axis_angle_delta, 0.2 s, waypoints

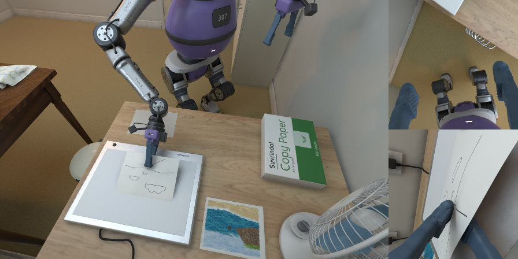R 547 -635 682, 61 -61 -50, -35 35 -87, 1. L 528 -57 978, 0 0 -100, 0 -100 0, 100. Camera 891 -687 1298, -49 36 -80, 58 82 1

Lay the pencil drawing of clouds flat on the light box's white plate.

right position: -0.8 0.8 -1.0; rotation: 0.55 0.83 -0.01 1.9; gripper: 0.0
